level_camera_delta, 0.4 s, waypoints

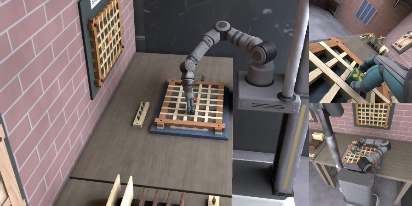R 162 1023 1537, 10 98 -15, -16 -13 -98, 31, tips 13 17 104, 19 60 106, 3 60 105. Base. Camera 1072, -1 54 84, 100 2 0

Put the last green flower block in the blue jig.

R499503501500501496485t502524493i499484496m500492498 B500500500
